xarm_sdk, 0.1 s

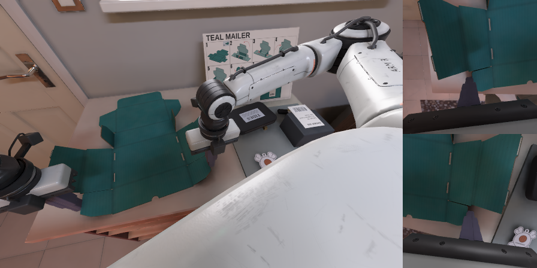R 318 -184 893, 0 -1 -100, -20 -98 1, 0. L 395 201 894, 0 1 -100, -19 -98 -1, 0. Base. Head -31 52. Camera 134 -39 1335, 53 -32 -78, -51 -86 0
right.set_servo_cartesian([317.5, -184.0, 892.9, 179.2, 0.0, -11.4])
right.set_gripper_position(0)
left.set_servo_cartesian([394.6, 200.7, 894.1, -179.4, 0.3, -11.1])
left.set_gripper_position(0)
base.move(0.0, 0.0, 0.0)
head.move(-30.9, 51.5)

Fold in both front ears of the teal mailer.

right.set_servo_cartesian([321.6, -165.8, 912.9, 180.8, 0.0, -11.4])
right.set_gripper_position(2)
left.set_servo_cartesian([390.5, 182.6, 913.0, -181.1, -0.1, -11.1])
left.set_gripper_position(3)
